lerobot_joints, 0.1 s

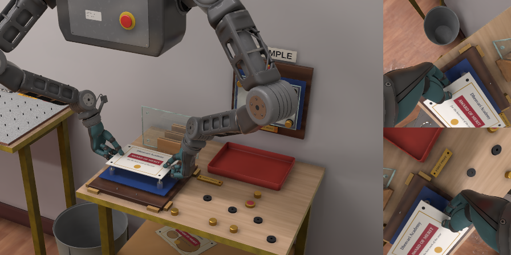R joints -33 44 -46 113 21 -40 139, 81 -87 78, 2 88 -47, -5 -47 -88, 0, tips 16 39 124, 24 54 125, 7 54 126, -10 43 56. L joints -49 25 -19 112 32 -49 101, 89 102 78, -1 -90 -44, 0 -44 90, 0, tips 15 -41 124, 25 -55 126, 6 -55 126, -10 -43 55. Torso joints 611. Base. Camera -1231 -764 1025, 80 36 -47, 42 -91 1
{"right_j1.pos": -32.9, "right_j2.pos": 44.3, "right_j3.pos": -46.4, "right_j4.pos": 113.0, "right_j5.pos": 21.0, "right_j6.pos": -40.0, "right_j7.pos": 139.5, "right_grip.pos": 0, "right_thumb_x.pos": 15.7, "right_thumb_y.pos": 39.4, "right_thumb_z.pos": 124.0, "right_index_x.pos": 24.3, "right_index_y.pos": 53.6, "right_index_z.pos": 124.9, "right_middle_x.pos": 7.2, "right_middle_y.pos": 53.6, "right_middle_z.pos": 125.8, "right_ring_x.pos": -9.9, "right_ring_y.pos": 43.2, "right_ring_z.pos": 55.6, "left_j1.pos": -49.5, "left_j2.pos": 24.9, "left_j3.pos": -19.3, "left_j4.pos": 112.4, "left_j5.pos": 31.7, "left_j6.pos": -48.7, "left_j7.pos": 101.5, "left_grip.pos": 0, "left_thumb_x.pos": 14.8, "left_thumb_y.pos": -41.2, "left_thumb_z.pos": 123.9, "left_index_x.pos": 24.8, "left_index_y.pos": -54.8, "left_index_z.pos": 125.5, "left_middle_x.pos": 6.1, "left_middle_y.pos": -54.6, "left_middle_z.pos": 125.7, "left_ring_x.pos": -9.9, "left_ring_y.pos": -43.3, "left_ring_z.pos": 55.4, "t1.pos": 611.4, "forward.pos": 0.0, "left.pos": 0.0, "turn_left.pos": 0.0}

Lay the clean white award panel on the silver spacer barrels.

{"right_j1.pos": -32.3, "right_j2.pos": 44.2, "right_j3.pos": -46.8, "right_j4.pos": 111.9, "right_j5.pos": 22.1, "right_j6.pos": -39.6, "right_j7.pos": 138.8, "right_grip.pos": 0, "right_thumb_x.pos": 17.3, "right_thumb_y.pos": 52.4, "right_thumb_z.pos": 119.1, "right_index_x.pos": 22.5, "right_index_y.pos": 47.0, "right_index_z.pos": 122.3, "right_middle_x.pos": 5.4, "right_middle_y.pos": 45.2, "right_middle_z.pos": 121.0, "right_ring_x.pos": -9.9, "right_ring_y.pos": 43.3, "right_ring_z.pos": 55.5, "left_j1.pos": -49.0, "left_j2.pos": 24.7, "left_j3.pos": -19.4, "left_j4.pos": 111.3, "left_j5.pos": 31.6, "left_j6.pos": -48.2, "left_j7.pos": 101.1, "left_grip.pos": 0, "left_thumb_x.pos": 15.7, "left_thumb_y.pos": -54.4, "left_thumb_z.pos": 118.9, "left_index_x.pos": 21.7, "left_index_y.pos": -45.8, "left_index_z.pos": 121.9, "left_middle_x.pos": 5.7, "left_middle_y.pos": -45.6, "left_middle_z.pos": 121.0, "left_ring_x.pos": -9.9, "left_ring_y.pos": -42.8, "left_ring_z.pos": 55.8, "t1.pos": 611.4, "forward.pos": 0.0, "left.pos": 0.1, "turn_left.pos": 0.0}
